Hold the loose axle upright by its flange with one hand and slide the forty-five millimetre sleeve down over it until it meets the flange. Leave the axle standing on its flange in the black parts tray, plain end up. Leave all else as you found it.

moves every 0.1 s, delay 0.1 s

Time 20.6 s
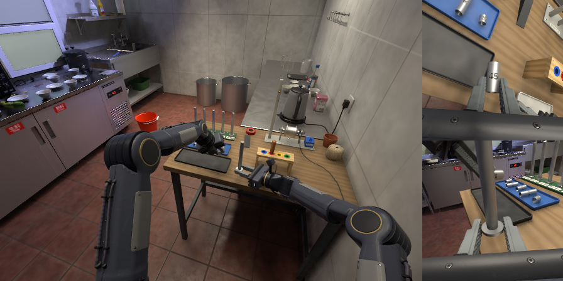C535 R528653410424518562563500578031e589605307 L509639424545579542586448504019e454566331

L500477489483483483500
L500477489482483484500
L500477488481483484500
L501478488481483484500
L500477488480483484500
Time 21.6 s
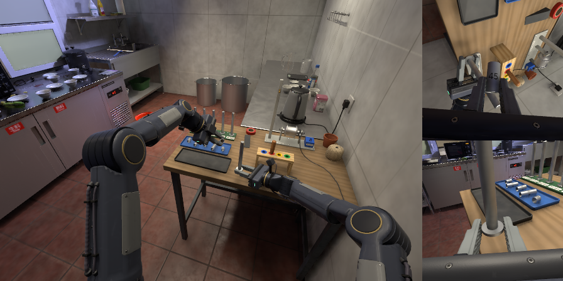C535 R528653410424518562563500578031e589605307 L509616413567571521525451584019e449561325

L501477488477486488500
L500477489476486489500
L500477488476486490500
L506481490478488491500
L512484492481489492500
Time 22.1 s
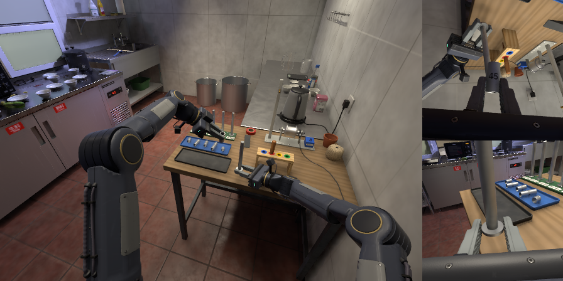C535 R528653410424518562563500578031e589605307 L509606408575565511498485599019e448560325

L518493496488493495500
L520499498
L514502499
L505501499500500500500
L500499499
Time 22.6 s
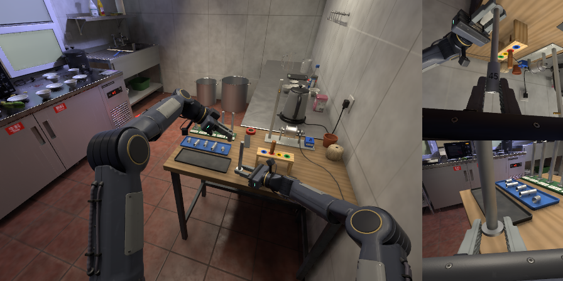C535 R528653410424518562563500578031e589605307 L516604407578562508490500599019e451561326

hold
L502499499
L509500500
L518501501
L525502502
L528503502
